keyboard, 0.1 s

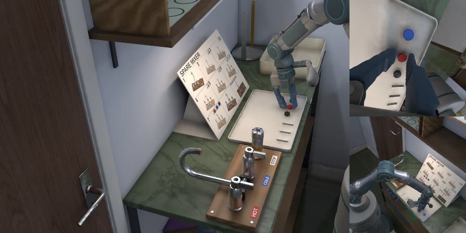R 409 899 1403, 24 97 -10, 88 -26 -39, 28. Base. Camera 924, -4 55 84, 100 8 0

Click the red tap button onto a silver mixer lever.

-
